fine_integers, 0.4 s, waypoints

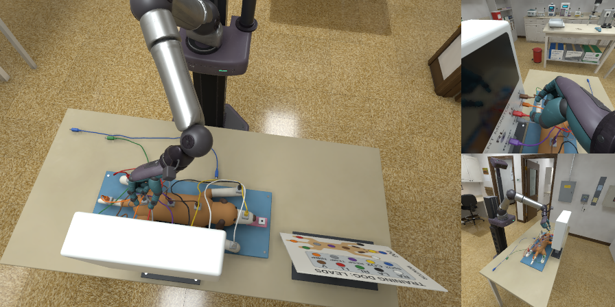R 727 -53 323, 59 -7 -81, -11 -99 0, 12, tips 15 28 124, 15 66 126, 7 43 74, -10 40 65, -21 39 59. Base. Camera 920 159 1079, -44 0 -90, -12 99 5
72694,-5274,32272,29471,-1663,9623,1185,1458,2782,12440,1478,6613,12587,660,4322,7373,-972,4046,6525,-2127,3926,5942,0,0,0

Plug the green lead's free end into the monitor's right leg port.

60746,-13633,27838,26626,-8716,8760,1173,1473,2791,12442,1453,6568,12582,653,4356,7362,-976,4053,6547,-2129,3914,5972,12,3,4
